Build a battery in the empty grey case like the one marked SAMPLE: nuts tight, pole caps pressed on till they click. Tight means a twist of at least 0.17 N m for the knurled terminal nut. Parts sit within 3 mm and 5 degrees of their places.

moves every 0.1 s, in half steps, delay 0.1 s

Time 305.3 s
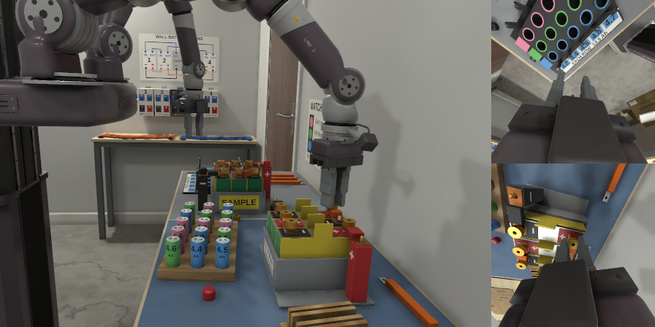C512 R547556418500600500596500529020e493455416 L456545568500600500423500436034e437424547

R498498499500612500500
R498498499500612500500
R498498499500610500500
R498498499500612500500
R498498499500614500500
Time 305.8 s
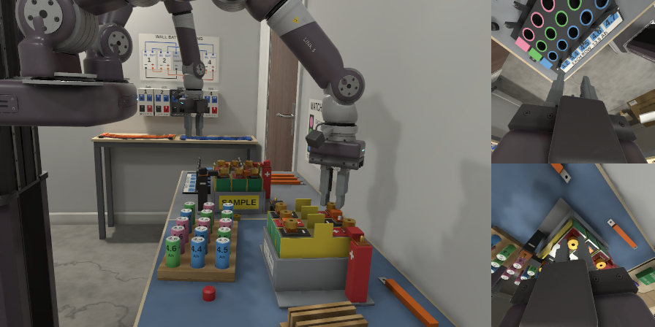C512 R547556418500600500573500431020e493455416 L456545568500600500423500436034e437424547

R498498499500614500500
R498498499500612500500
R498500499500612500500
R499500497500612500500
R499500497500614500500
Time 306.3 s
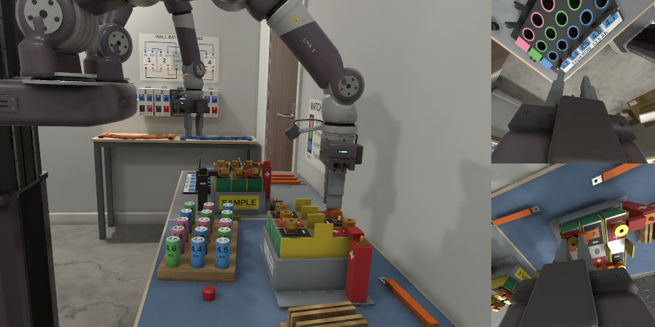C512 R547556418500600500476500403020e493455416 L456545568500600500423500436034e437424547

R499500497500612500500
R499500497500610500500
R499500497500612500500
R499500497500612500500
R499500497500614500500
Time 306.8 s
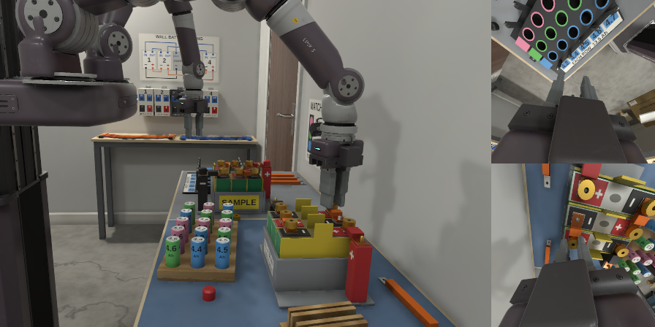C512 R547556418500600500403500474020e493455416 L456545569500600500423500436034e437424547

R499500497500612500500
R499500497500612500500
R499500497500614500500
R499500497500612500500
R498500499500604500500
